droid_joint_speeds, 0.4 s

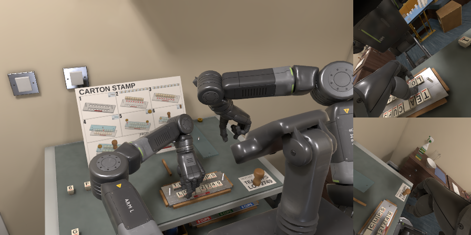R joints 150 12 -118 92 122 -112 149, 437 -118 220, 0 0 -100, 2 -100 0, 11, tips 16 29 125, 16 66 125, 6 44 74, -10 40 66, -22 39 59. L joints 103 13 -92 75 129 -107 -113, 429 32 37, -3 0 -100, 100 -1 -3, 9, tips 14 -31 124, 15 -64 125, 6 -45 63, -10 -43 55, -22 -41 51. Torso joints 186. Base. Camera -158 330 723, 78 -34 -52, -38 -93 4

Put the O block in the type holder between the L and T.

[0.00, 0.00, 0.00, 0.00, 0.00, 0.00, 0.00, 0.96, 0.000, 0.006, -0.002, 0.000, -0.008, -0.001, 0.000, 0.000, 0.003, 0.000, 0.000, 0.000, 0.000, 0.000, 0.000, 0.00, 0.00, 0.00, 0.00, 0.00, 0.00, 0.00, 0.87, 0.000, 0.022, 0.004, -0.002, -0.023, 0.004, 0.000, 0.000, 0.000, 0.000, 0.000, 0.000, 0.000, 0.000, 0.000, 0.000, 0.000, 0.000, 0.000]
